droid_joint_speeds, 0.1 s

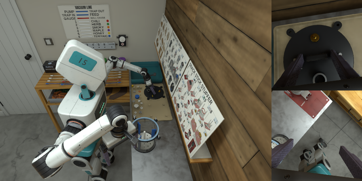R joints 162 50 -126 88 -49 115 -101, 359 -338 1294, 0 0 -100, -72 -70 0, 128. L joints 96 88 -115 89 -97 47 -164, 469 590 883, 41 9 -91, 20 -98 -1, 74. Torso joints 393. Base. Camera 481 -702 1997, -11 75 -66, 99 15 -1

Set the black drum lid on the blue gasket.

[0.00, 0.00, 0.00, 0.00, 0.00, 0.00, 0.00, 0.00, 0.00, 0.00, 0.00, 0.00, 0.00, 0.00, 0.00, 0.73, 0.000, 0.000, 0.000, 0.00]
